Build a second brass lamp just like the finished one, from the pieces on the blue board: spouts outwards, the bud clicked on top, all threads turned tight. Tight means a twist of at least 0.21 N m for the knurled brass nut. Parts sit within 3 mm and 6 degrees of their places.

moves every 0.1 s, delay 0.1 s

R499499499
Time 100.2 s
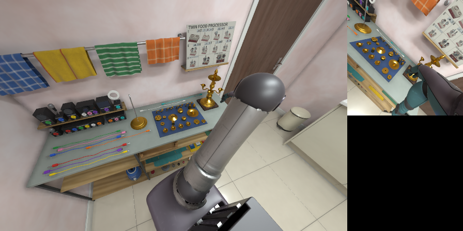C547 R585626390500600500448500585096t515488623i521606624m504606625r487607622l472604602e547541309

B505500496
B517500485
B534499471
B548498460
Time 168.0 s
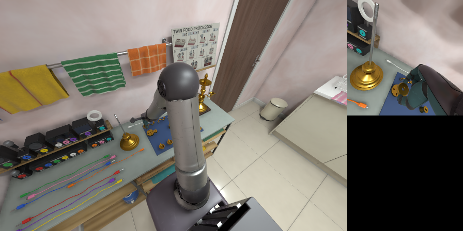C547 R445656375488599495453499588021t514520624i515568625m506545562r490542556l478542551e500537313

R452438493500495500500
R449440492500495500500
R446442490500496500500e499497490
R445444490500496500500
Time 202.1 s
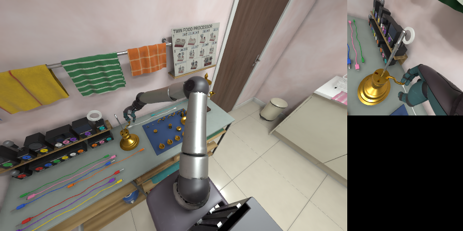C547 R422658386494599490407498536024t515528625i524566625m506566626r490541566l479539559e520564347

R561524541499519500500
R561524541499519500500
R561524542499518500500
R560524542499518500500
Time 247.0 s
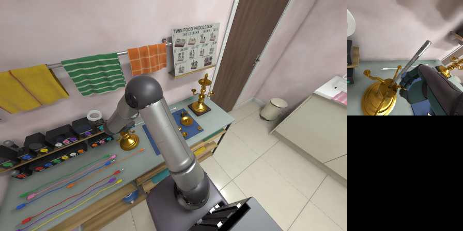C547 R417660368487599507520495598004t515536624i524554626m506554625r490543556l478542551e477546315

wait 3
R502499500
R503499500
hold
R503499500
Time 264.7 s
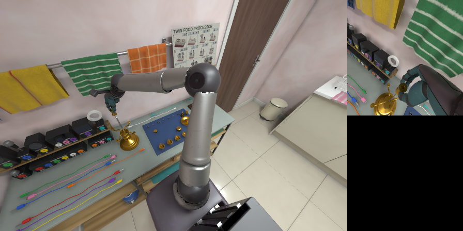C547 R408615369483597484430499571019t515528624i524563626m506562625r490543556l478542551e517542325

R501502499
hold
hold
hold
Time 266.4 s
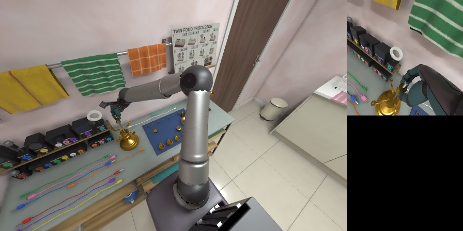C547 R408635369480596481430500571020t514528624i524562626m507563625r490543556l478542551e513546331

R501558499e472513512
R502550498e472512509
R502538499e476509506
R502526499e482506504
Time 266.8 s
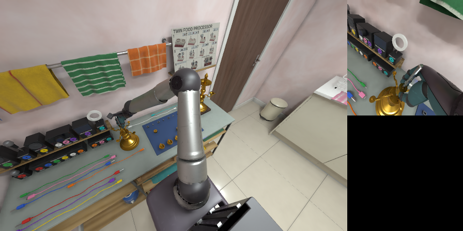C547 R408653369480596481430500571020t514528624i524562626m507563625r490543556l478542551e505551335

R501515499e488504502
Re494502501
hold
Rt503512497
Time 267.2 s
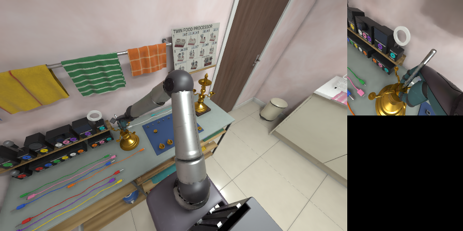C547 R408660369480596481430500571020t514528624i524562626m507563625r490543556l478542551e501552336

hold
hold
Rt502509498i499493498m500497499
Rt500503500i500498500m500499500
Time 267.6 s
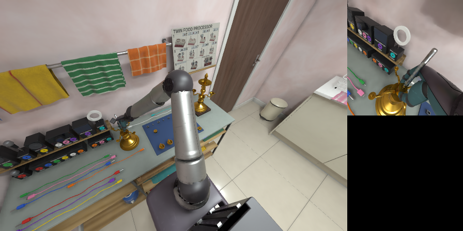C547 R408660369480596481430499571020t515528624i524562626m507563625r490543556l478542551e501552336

R501500499t500499500i500501500m500501500
Rt500497500i500503500m500504500
Rt500495500i499505500m500505500
Rt500492500i499511500m500510500r500498503l500498504
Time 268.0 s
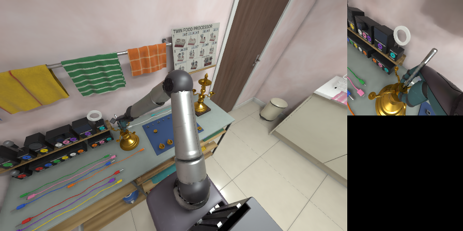C547 R408660369480596481430499571024t515526625i524564626m507564625r490543556l478542551e500552336

Rt500496500i500508500m500507500r500498506l500499503
Rr500499504l501498506
Ri500500499r500500502l501500503
Rr500500502l500500503
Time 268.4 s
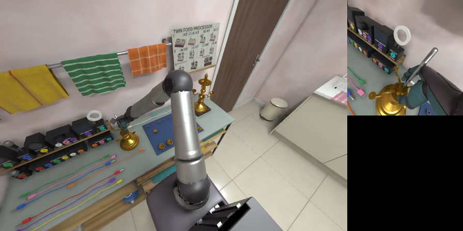C547 R408661369480596481430500571038t515520625i524574626m507573625r490541561l478540555e500552336

Rl500500502
Rr500500502
Rr500500502
Rr500500502l500500501
Rr500500502
hold
Rr500499501
R502498501t500495500i500506501m500506500r500499501l501499501
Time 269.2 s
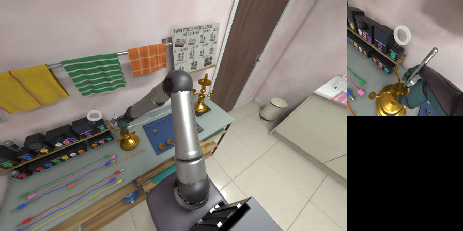C547 R408661369480596481430500571038t515520625i524573625m507573625r490541565l478540559e500552336

R507493505t500491500i500509501m500509500
R514488512i500508500
R528487520500503500500
R541489525500506500500
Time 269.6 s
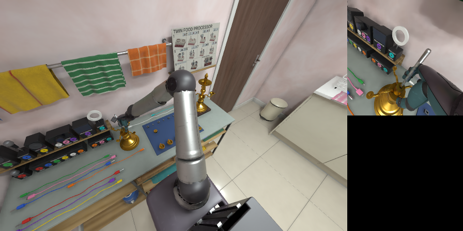C547 R410659371480596481430500571054t515512625i524581626m507581625r490540566l479539560e503553337

R555499525500512500500
R564510521500518500500
R569519517500522500500
R571522515500524500500
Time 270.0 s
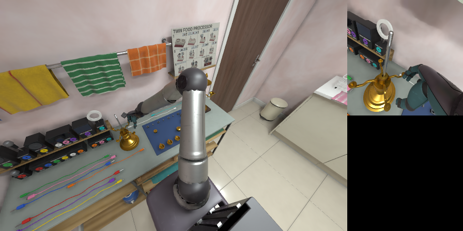C547 R426659379478596484439500580055t515512625i524582625m507582625r490540566l479539560e511550335

R572522514500525500500
R573522515500526500500
R574522515500526500500
R574522515501526500500
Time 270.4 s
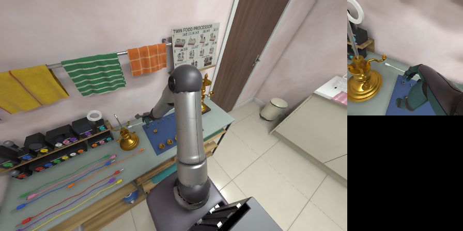C547 R447666384474596489462500593055t515512625i524582625m507582625r490540566l479539560e505544327

R573523514501525499500
R573523514500525499500e484508507
R572524514500525499500e488511512
R572524514500526499500
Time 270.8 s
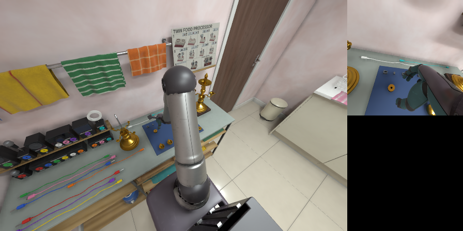C547 R469674389472596497488500599055t515512625i524582625m507582625r490540566l479539560e500545327

R572524514500526499500
R572524514500525499500
R570524513500524500500
R565525512500523500500
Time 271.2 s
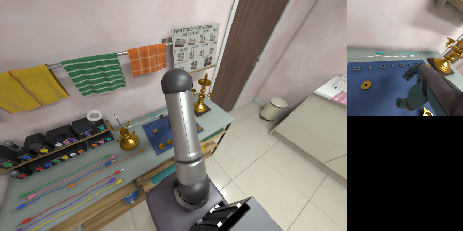C547 R491681394473596504515500599055t515512625i524582625m507582625r490540566l479539560e499549332

R552525509500518500500
R537523507501513499500
R521517503
hold
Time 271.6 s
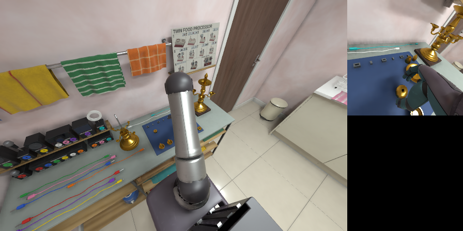C547 R506689397474596509533500594055t515512625i524582625m507582625r490540566l479539560e501556339

R504504500500502500500
hold
hold
R500499499500500500500
